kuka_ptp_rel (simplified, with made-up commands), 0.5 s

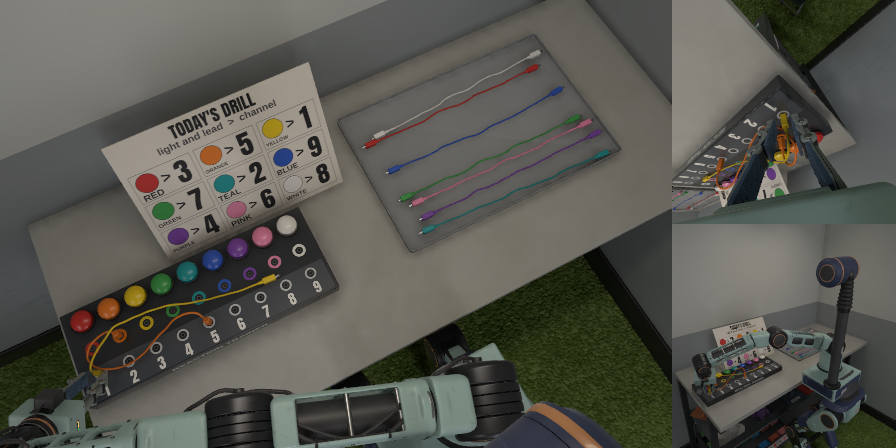R joints -70 69 4 38 -33 80 108, 376 592 86, 44 -23 -87, 48 88 1, 26. Torso joints 282. Base. Camera 88 214 1178, 31 -15 -94, -45 -89 -1

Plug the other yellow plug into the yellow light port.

PTP_REL {A1 -1.21, A2 -5.58, A3 -0.42, A4 -3.02, A5 1.42, A6 9.13, A7 -1.68}
GRIP(29.0)
